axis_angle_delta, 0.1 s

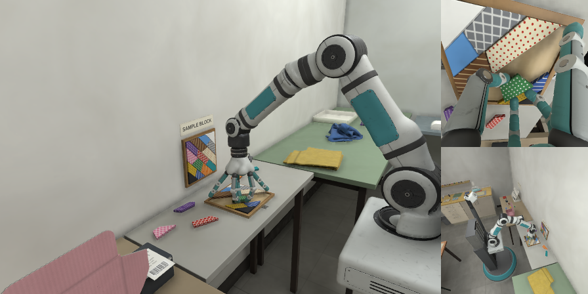R 562 -20 29, -11 12 -99, -71 69 17, 40, tips 0 -28 147, 108 -35 134, 16 23 146, -17 22 146, -104 -34 136. Base. Camera 48 778 542, 57 -76 -32, -81 -59 -4

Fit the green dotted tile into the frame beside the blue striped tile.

position: 0.0 0.0 -0.1; rotation: -0.82 -0.54 0.19 0.1; gripper: 2.5; thumb: 0.0 0.3 -0.1; index: 0.0 0.0 0.0; middle: -0.1 -0.1 -0.1; ring: 0.1 -0.2 0.0; little: 0.0 0.0 0.0
base: 0.0 0.0 0.0
